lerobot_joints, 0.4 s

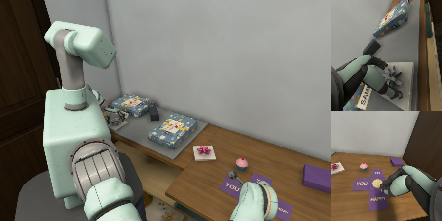R joints 13 65 -1 114 95 -65 55, 474 -302 160, 0 56 -83, 100 -1 0, 0, tips 10 33 104, 18 39 104, 3 41 105. L joints -5 13 68 116 104 -133 -7, 214 524 39, 0 0 -100, -98 22 0, 75, tips 13 5 104, 18 -83 106, 4 -84 105. Torso joints 237. Base. Camera 62 -640 750, 33 80 -50, 91 -41 -5
{"right_j1.pos": 13.0, "right_j2.pos": 65.1, "right_j3.pos": -1.2, "right_j4.pos": 113.7, "right_j5.pos": 94.8, "right_j6.pos": -65.0, "right_j7.pos": 54.5, "right_grip.pos": 0, "right_thumb_x.pos": 10.3, "right_thumb_y.pos": 33.4, "right_thumb_z.pos": 104.0, "right_index_x.pos": 18.2, "right_index_y.pos": 38.8, "right_index_z.pos": 104.3, "right_middle_x.pos": 3.4, "right_middle_y.pos": 41.3, "right_middle_z.pos": 105.1, "left_j1.pos": -4.9, "left_j2.pos": 12.7, "left_j3.pos": 68.1, "left_j4.pos": 116.0, "left_j5.pos": 104.2, "left_j6.pos": -132.6, "left_j7.pos": -7.5, "left_grip.pos": 93, "left_thumb_x.pos": 12.8, "left_thumb_y.pos": 4.6, "left_thumb_z.pos": 104.0, "left_index_x.pos": 17.9, "left_index_y.pos": -82.8, "left_index_z.pos": 105.5, "left_middle_x.pos": 3.7, "left_middle_y.pos": -83.7, "left_middle_z.pos": 105.1, "t1.pos": 236.6, "forward.pos": 0.0, "left.pos": 0.0, "turn_left.pos": 0.0}

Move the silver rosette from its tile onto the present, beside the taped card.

{"right_j1.pos": 13.0, "right_j2.pos": 65.1, "right_j3.pos": -1.2, "right_j4.pos": 113.7, "right_j5.pos": 94.8, "right_j6.pos": -65.0, "right_j7.pos": 54.5, "right_grip.pos": 0, "right_thumb_x.pos": 11.4, "right_thumb_y.pos": 36.1, "right_thumb_z.pos": 103.5, "right_index_x.pos": 18.1, "right_index_y.pos": 40.3, "right_index_z.pos": 104.5, "right_middle_x.pos": 3.6, "right_middle_y.pos": 40.1, "right_middle_z.pos": 104.9, "left_j1.pos": -4.6, "left_j2.pos": 12.3, "left_j3.pos": 68.1, "left_j4.pos": 115.8, "left_j5.pos": 103.5, "left_j6.pos": -132.4, "left_j7.pos": -8.2, "left_grip.pos": 87, "left_thumb_x.pos": 12.8, "left_thumb_y.pos": -1.4, "left_thumb_z.pos": 104.0, "left_index_x.pos": 17.9, "left_index_y.pos": -79.8, "left_index_z.pos": 105.5, "left_middle_x.pos": 3.7, "left_middle_y.pos": -79.7, "left_middle_z.pos": 105.1, "t1.pos": 236.6, "forward.pos": 0.0, "left.pos": 0.0, "turn_left.pos": 0.0}
